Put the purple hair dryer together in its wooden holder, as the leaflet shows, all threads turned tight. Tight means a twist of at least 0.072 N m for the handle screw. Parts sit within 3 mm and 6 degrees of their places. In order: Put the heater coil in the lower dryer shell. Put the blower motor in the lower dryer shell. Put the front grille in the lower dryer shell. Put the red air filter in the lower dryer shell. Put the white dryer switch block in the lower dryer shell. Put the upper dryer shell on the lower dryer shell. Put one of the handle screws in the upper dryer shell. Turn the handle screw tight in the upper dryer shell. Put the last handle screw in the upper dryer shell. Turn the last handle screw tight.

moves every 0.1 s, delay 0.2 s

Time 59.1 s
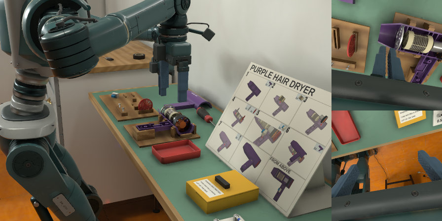C520 R506579488500600500533500406110e459540432 L495614608499600500537500407014e448565669

L478507521
L487510512
L494508506
hold
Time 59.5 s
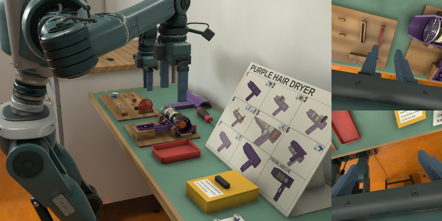C520 R506579488500600500533500406110e459540432 L483616619499600500537500407030e437564677

L500501500
hold
hold
L499507500
L499514501
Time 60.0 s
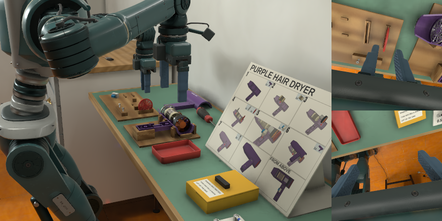C520 R506579488500600500533500406110e459540432 L483617620499600500537501407030e436565678

L499518502
L499518501
L499515500
L500510500500500499470
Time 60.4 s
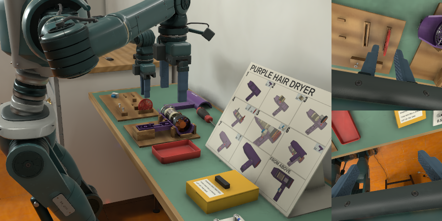C520 R506579488500600500533500406110e459540432 L482624620499600500537501407030e435568677

L501505500
L500502500
hold
hold
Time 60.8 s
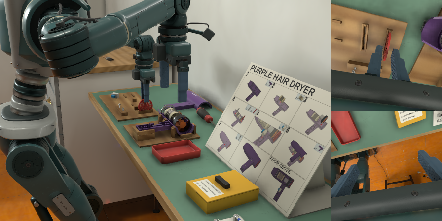C520 R506579488500600500533500406110e459540432 L482627620500600500537500407013e434569677

hold
hold
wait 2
L500491500
L502481497
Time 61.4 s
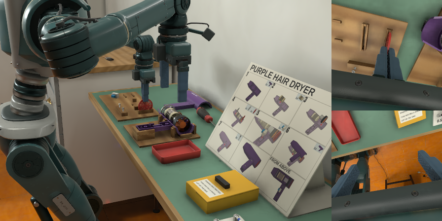C520 R506579488500600500533500406110e459540432 L482627620500600500537500407002e434569677

L508475488
L515473477
L521474467
L525476461
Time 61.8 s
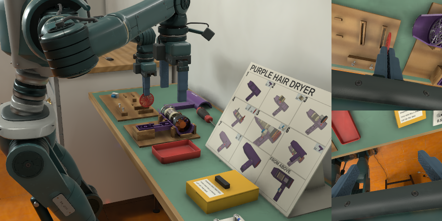C520 R506579488500600500533500406110e459540432 L485617615500600500537500407002e441566674

L527480458e539492466
L528483456499500500500e538490462
L528487455
L529490455
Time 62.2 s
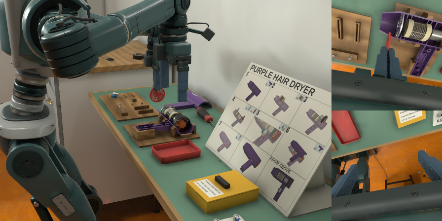C520 R506579488500600500533500406110e459540432 L495609600499600501537501407002e454564664

L529493455
L529498455
L528506456500500500500
L526515461
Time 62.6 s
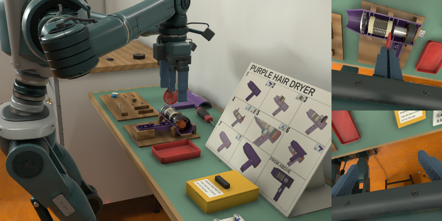C520 R506579488500600500533500406110e459540432 L508605580499600500537500407002e467561645

L518524473
L510530486
L504526495
L501518499e498505499
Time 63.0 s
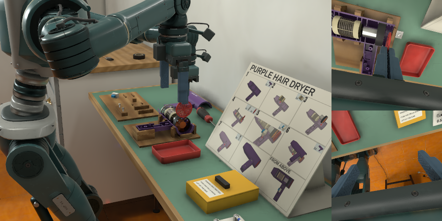C520 R506579488500600500533500406110e459540432 L518614565499600500537501407002e473563624

L500509500
hold
hold
hold
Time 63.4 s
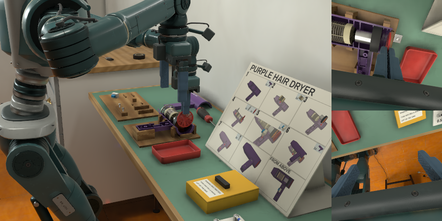C520 R506579488500600500533500406110e459540432 L518619565499600500537500407002e472564623

L500504501
L499508501
L499510501
L500510500
L500510500
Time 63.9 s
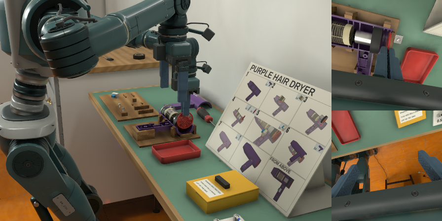C520 R506579488500600500533500406110e459540432 L518621565499600500537500407002e472565623

L500509500
L500506500
L500504500
L500503500
